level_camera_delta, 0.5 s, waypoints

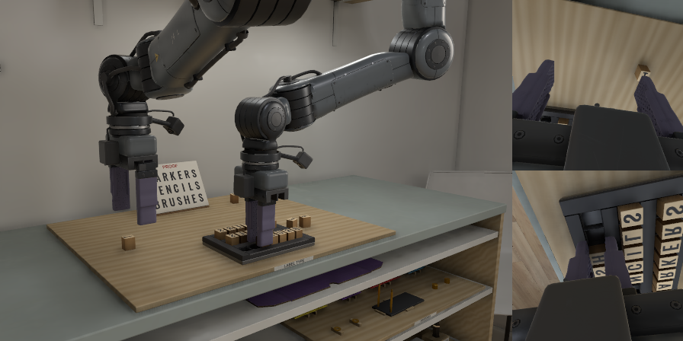R 8 255 779, 0 100 0, -61 0 80, 19. L -199 192 724, 0 100 0, -61 0 80, 94. Base. Camera 296, 0 17 98, 100 0 0

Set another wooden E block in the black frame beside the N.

R500494500500500500515 L499501499499501500500 B500500501
